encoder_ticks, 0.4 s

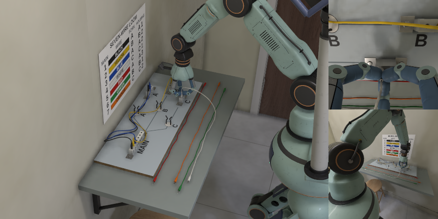R joints 18 39 97 4 38 98, 479 -165 48, -1 1 -100, -49 -87 0, 2, tips 0 -11 133, 6 3 131, -8 6 133. Torso joints 274. Base. Camera -9 1444 1254, 26 -75 -61, -94 -34 2
2256,2486,3149,2097,2479,3161,2,0,-11,133,6,3,131,-8,6,133,274,0,0,2048

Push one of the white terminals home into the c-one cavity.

2257,2485,3148,2096,2480,3160,0,0,-10,130,5,3,128,-5,3,127,274,0,0,2048
